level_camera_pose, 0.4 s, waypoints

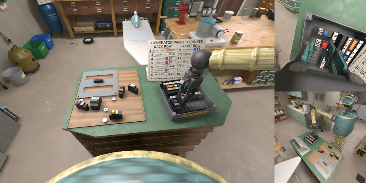R 275 542 465, -1 100 0, -21 0 98, 41. Base. Head -1 48. Camera 1562, 0 74 67, 100 0 0
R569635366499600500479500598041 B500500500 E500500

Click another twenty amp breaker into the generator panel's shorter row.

R569647366499600500479499598031
